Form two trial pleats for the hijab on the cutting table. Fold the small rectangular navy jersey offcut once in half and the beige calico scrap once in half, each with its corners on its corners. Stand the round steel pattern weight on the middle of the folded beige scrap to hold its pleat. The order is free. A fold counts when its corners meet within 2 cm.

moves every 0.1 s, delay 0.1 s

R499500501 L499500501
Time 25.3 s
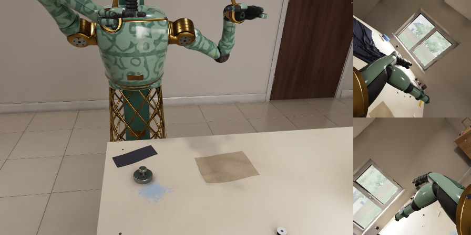C528 R471523424583488446445495417080t513490603i518589604m503590605e400508467 L549524470454488412412498547081t513510603i518411604m503411605e546577548

Rm500499500
Ri498500500m500484499
Ri496500500m500463488 L498499501
Ri496500500m501453468
Ri497500500m502465463
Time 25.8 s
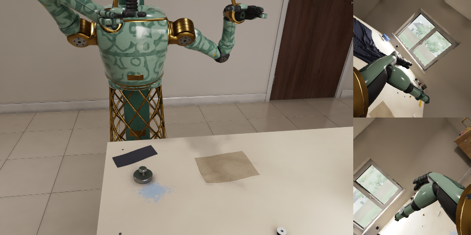C528 R471523424583488446445495417073t513490603i515589604m503562599e400508467 L549524470454488412412498547081t513510603i518411604m503411605e546577548

hold
hold
Rm500498494
Rm500500496
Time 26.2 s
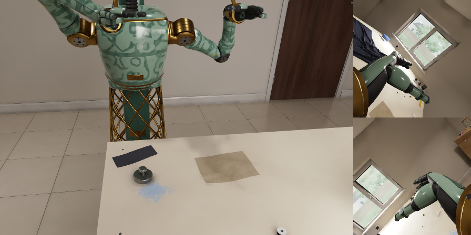C528 R471523424583488446445495417060t513489603i513589604m505536566e400508467 L549524470454488412412498547081t513510603i518411604m503411605e546577548

R498502501m500500497 L499502501
R498507501e501507499 L499507501e500507500
R499513501e501515500 L498513501e501514499
R499519501e501520500 L499519501e501519500
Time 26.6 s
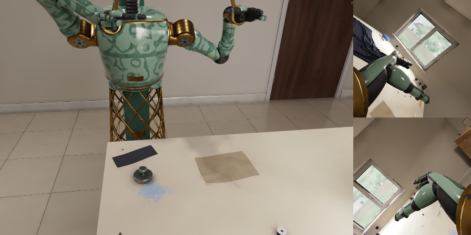C528 R471526424583488446445495417060t513489603i513589604m505536563e400511466 L549527470454488412412498547081t513510603i518411604m503411605e546581548

R499524501e502522498 L499523501e498523501
R499525501e503522497 L499525501e497524501
R498523501e502521498 L499523501e497523501
R498519501e501519500 L498519501e500519500
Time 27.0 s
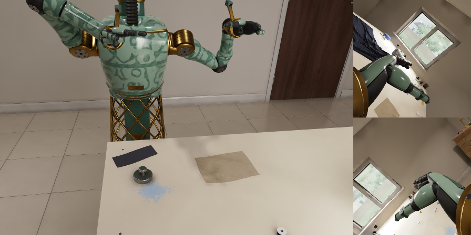C528 R471537424583488446445495417060t513489603i513589604m505536563e401521466 L549538470454488412412498547081t513510603i518411604m503411605e545591548

R499518501e501519500 L498518501e501518500
R499519501e501520500 L499518501e501519500
R499519501e501520500 L499518501e501519499
R499520501e501520500 L499520501e500520500
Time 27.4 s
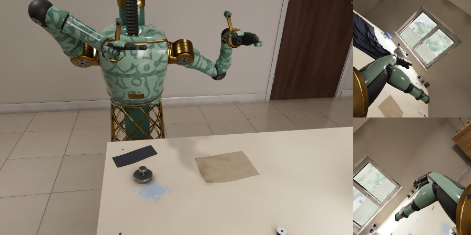C528 R471545424583488446445495417060t513489603i513589604m505536563e401528466 L549546470454488412412498547081t513510603i518411604m503411605e545598548

R498520501e501520500 L499520501e500520500
R498519501e500520500 L499519501e500520500
R499519501e501520499 L498518501e501519500
R499517501e500519500 L498517501e502518499
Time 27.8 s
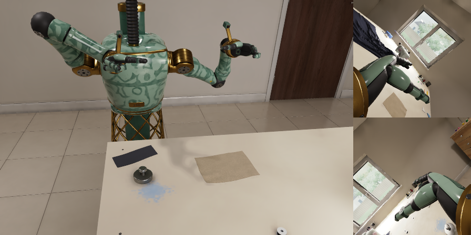C528 R471555424583488446445495417060t513489603i513589604m505536563e401539466 L549556470454488412412498547081t513510603i518411604m503411605e545609548

R499512501e498517503 L499512501e505514498
L499505501
R498501501
hold
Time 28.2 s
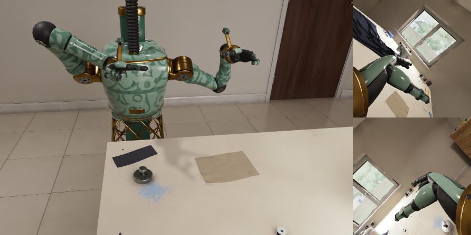C528 R471558424583488446445495417060t513489603i513589604m505536563e400543467 L549559470454488412412498547081t513510603i518411604m503411605e546612548

hold
hold
R500504501496497503500t500502501i500498501
R500507501492494507500t500511501i500490501
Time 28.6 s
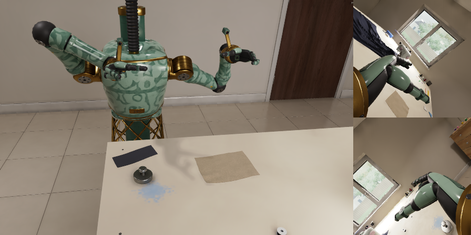C528 R471558424584488447446492416060t513490603i513588604m505536563e400544466 L549559470454488412412498547081t513510603i518411604m503411605e546612548

R500510501489491511500t500512501i500489501
R500513501487488514500t500511500i500488500
R500515502485486516500t500508499i500488500
R501516502483485517500t500506499i500487500 L499500501
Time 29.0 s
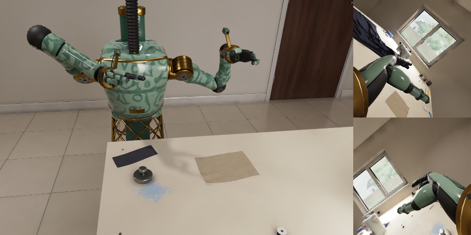C528 R472563425592496462462470412040t513503605i513575605m505536563e396546465 L549559470454488412412498547081t513510603i518411604m503411605e546612548

R502516502482485518500t500511500i500487500
R502516503481485518500t500511500i500488500
R502516503481484518500t500510500i500495500
R503517503482484518500t500509500i500495500
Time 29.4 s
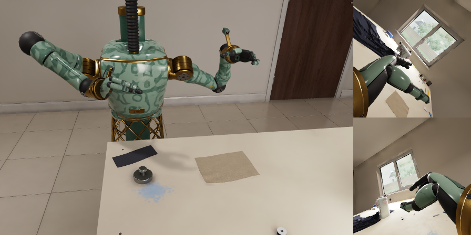C528 R473571426597515483495440420022t513513605i513560605m505536563e390550464 L549559470454488412412498547081t513510603i518411604m503411605e546612548

R503517503482485518500t500503500i500499500
R503517504482485518500t500507498i501488497m500500499
R503517503482485518500t500503500i500498500
R503517503482484519500t500507499i500494499
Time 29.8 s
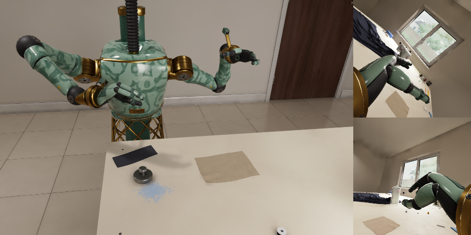C528 R475581427591542499535423446010t513521604i514552604m505536562e388553463 L549559470454488412412498547081t513510603i518411604m503411605e546612548

R504518504482484519500t501519494i502485494m500500498
R504518505482485518500t500502500i500499500m500500501
R504518505482484518500t500495501i499508502
R504518505482484518500t499491503
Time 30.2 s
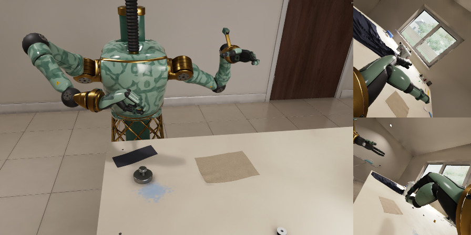C528 R476590429574567504566428480002t513528603i514549604m505536562e396550462 L549559470454488412412498547081t513510603i518411604m503411605e546612548

R504519505482485518500
R504520505482485518500
R504520505482485518500
R504520505482485518500
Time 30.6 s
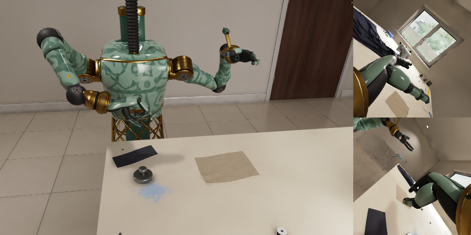C528 R478599430552585497584449515010t512523605i513555605m505536563e408546462 L549559470454488412412498547081t513510603i518411604m503411605e546612548

R504520505482484518500
R504520505482485518500
R504518505484487516500
R503516505487489513500
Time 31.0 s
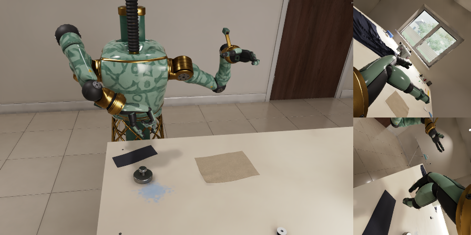C528 R480608431530594482587481545010t512523605i513555605m505536563e421544464 L549559470454488412412498547081t513510603i518411604m503411605e546612548

R501512504491492509500
R500508502494495506500
R499504501497497503500
hold
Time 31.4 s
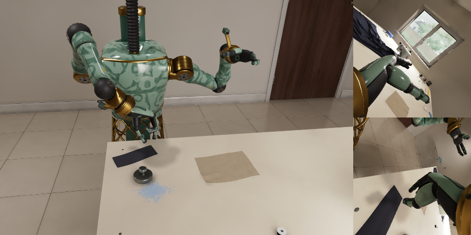C528 R480612432522594475584495554010t512523605i513555605m505536563e426544466 L549559470454488412412498547081t513510603i518411604m503411605e546612548

hold
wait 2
R499499502
hold
R499500502
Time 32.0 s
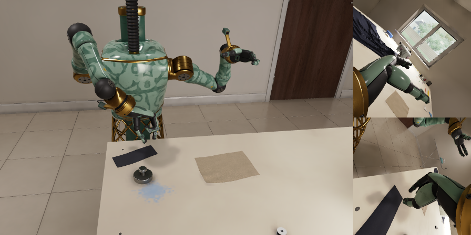C528 R480612432522594475584495554010t512523605i513555605m505536563e426544466 L549559470454488412412498547081t513510603i518411604m503411605e546612548

hold
hold
R500504500503500503500
R501510498506500507500
R503515497507500508500
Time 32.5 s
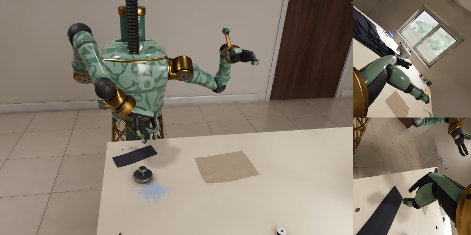C528 R480613432520595477584495554010t512523605i513555605m505536563e427544466 L549559470454488412412498547081t513510603i518411604m503411605e546612548

R503517498507500508500
R501516499505500506500
R500513500503500503500
R499508501
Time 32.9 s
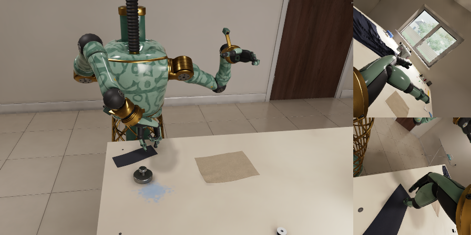C528 R481620431509599487584500554010t512523605i513555605m505536563e434551462 L549559470454488412412498547081t513510603i518411604m503411605e546612548

R498506501501500501500
Rt501500500
hold
Rt502500500
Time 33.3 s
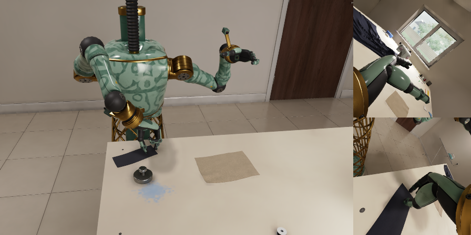C528 R481621431507599489584500554010t511523604i513555605m505536563e435553461 L549559471454488412412498547081t513510603i518411604m503411605e546612548

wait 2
R499505500t501504500i500496500
R499504500
R499503500t501505500
Rt501504500i501495500
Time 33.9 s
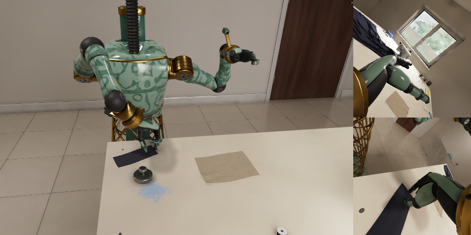C528 R481621431507599489584500554007t512526604i513554605m505536563e435553461 L549559471454488412412498547081t513510603i518411604m503411605e546612548

R498503500t501504500
Rt501504500i501494500
Rt501504500i501493500
Rt500504500i501493499
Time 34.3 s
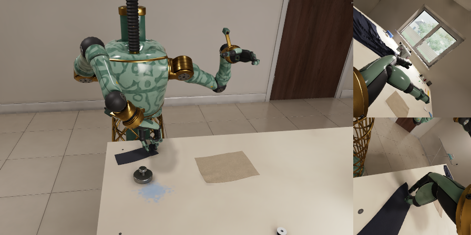C528 R482621432508599489584499554001t513530604i513552606m505536563e435553461 L549559471454488412412498547081t513510603i518411604m503411605e546612548

R497503499t500504500i501491499
Rt500504500i502490498
Rt500504500i501491498
Rt500504500i501491498
